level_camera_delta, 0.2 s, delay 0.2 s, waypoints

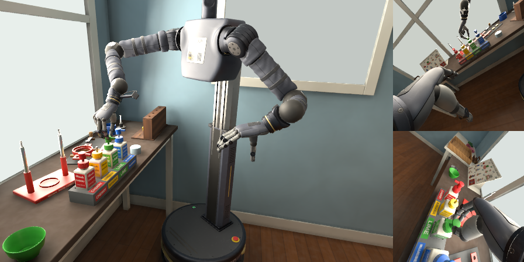R -365 388 1006, -1 100 -2, -41 -2 -91, 16, tips 14 30 124, 25 60 126, 6 62 125, -10 43 56, -22 42 51. L 149 346 776, -26 96 3, 96 26 -13, 96, tips 15 12 123, 21 -106 124, 4 -106 125, -13 -107 122, -28 -104 102. Base. Camera 1362, 1 33 94, 100 -4 0

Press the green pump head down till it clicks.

R501498501502501499501t500499500i500502500m500502500r500500500l500500500 L497500498500500499500 B500500500
